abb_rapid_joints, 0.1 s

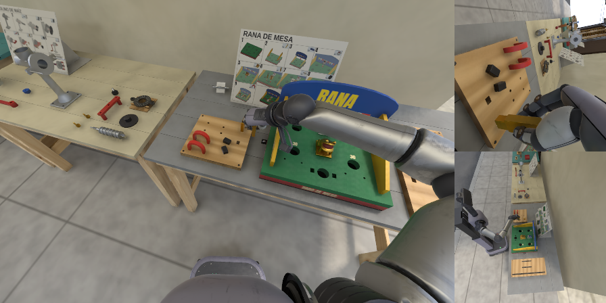R joints 105 55 75 112 -97 -41 -23, 534 -75 92, 46 -12 -88, 26 97 0, 7, tips 13 29 104, 20 49 106, 5 49 105, -8 35 48. Torso joints 716. Base. Camera 124 1 528, 58 2 -82, 3 -100 0
MoveAbsJ [104.7,55.0,75.3,111.6,-96.9,-40.6,-22.6], vmax, fine, tool0;
g_MoveTo 7.4;
Set_thumb [12.7,29.3,104.3];
Set_index [19.6,49.2,105.8];
Set_middle [5.2,49.4,104.9];
Set_ring [-8.4,35.3,47.6];
Set_torso [715.8];
Set_base [0.0,0.0,0.0];

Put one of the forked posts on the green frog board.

MoveAbsJ [108.5,68.6,75.6,118.4,-88.9,-44.5,-33.1], vmax, fine, tool0;
g_MoveTo 0.0;
Set_thumb [13.7,42.5,99.7];
Set_index [19.1,42.5,103.0];
Set_middle [4.6,43.6,102.0];
Set_base [-0.1,-0.2,0.0];
